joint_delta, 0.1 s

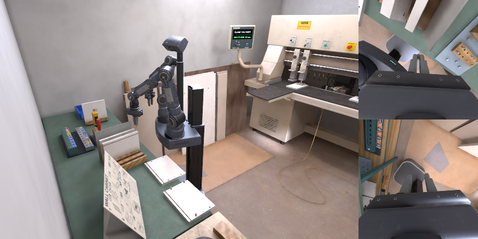R joints 24 -17 -31 133 -27 48 6, 152 -418 156, 0 0 -100, -71 -71 0, 34. L joints -59 22 -30 115 -8 55 84, 344 62 201, 1 0 -100, 76 -65 1, 6. Torso joints 576. Base. Camera 441 1593 946, -25 -87 -43, -96 28 -1

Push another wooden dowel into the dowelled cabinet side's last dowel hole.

L503401475566443523471494 B500500500
